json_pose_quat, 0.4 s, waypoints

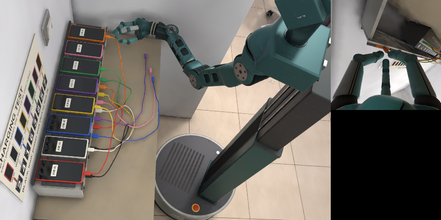R 636 -124 133, 65 76 -3, -76 65 3, 13, tips 0 -14 152, 13 7 152, -13 7 152. Base. Camera 205 733 1228, 7 -49 -87, -89 -41 17
{"arm": {"position": [0.636, -0.124, 0.133], "rotation": [0.628, -0.290, 0.655, 0.304], "gripper": 0.013, "thumb": [0.000, -0.014, 0.152], "index": [0.013, 0.007, 0.152], "middle": [-0.013, 0.007, 0.152]}, "base": [0.000, 0.000, 0.000]}

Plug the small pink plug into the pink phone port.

{"arm": {"position": [0.625, -0.130, 0.134], "rotation": [0.634, -0.276, 0.662, 0.290], "gripper": 0.012, "index": [0.012, 0.007, 0.152]}}
